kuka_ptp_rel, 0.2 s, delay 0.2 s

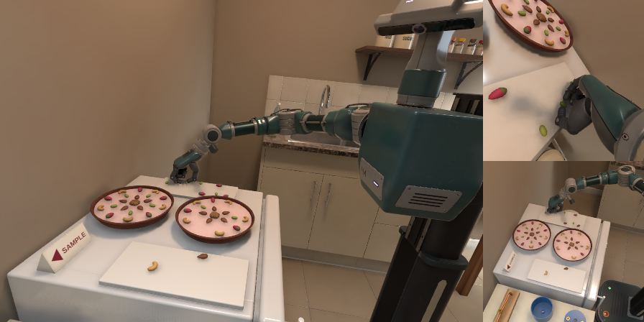R joints 73 54 -85 76 86 -43 -9, 652 -273 9, 0 -2 -100, 88 47 -1, 8, tips 18 31 107, 18 63 108, 6 44 74, -10 40 66, -22 39 60. Torso joints 681. Base. Camera 369 579 432, 7 -94 -33, -99 -11 9

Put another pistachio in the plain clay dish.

GRIP(0.2)
SET_thumb({thumb_x 0.0, thumb_y 2.0, thumb_z 0.0})
SET_index({index_x 0.0, index_y -2.0, index_z 0.0})
